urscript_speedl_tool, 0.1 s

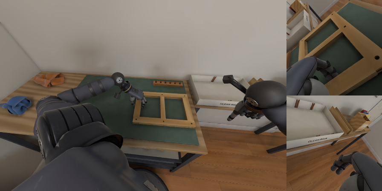R 410 391 244, 0 100 0, 90 0 43, 57, tips 15 10 124, 24 82 125, 7 83 125, -10 41 66, -22 39 59. L -34 536 414, 0 100 -1, -100 0 9, 36, tips 15 -22 124, 23 -73 125, 6 -73 125, -10 -40 66, -21 -39 59. Base. Camera 561, 0 73 68, 100 0 0

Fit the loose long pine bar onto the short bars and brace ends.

speedl(in_tool([0.000, 0.000, 0.000, 0.00, 0.00, 0.00]), a=5) # right
rq_move(103) # right
set_thumb([0.000, 0.000, 0.000]) # right
set_index([0.000, 0.000, 0.000]) # right
set_middle([0.000, 0.000, 0.000]) # right
set_ring([0.000, 0.000, 0.000]) # right
set_little([0.000, 0.000, 0.000]) # right
speedl(in_tool([-0.006, -0.009, -0.006, 0.00, 0.00, 0.00]), a=5) # left
rq_move(208) # left
set_thumb([0.009, -0.089, -0.042]) # left
set_index([0.000, 0.053, -0.022]) # left
set_middle([-0.002, 0.052, -0.022]) # left
set_ring([0.000, 0.000, 0.000]) # left
set_little([0.010, 0.000, -0.013]) # left
set_base([0.000, 0.000, 0.00])
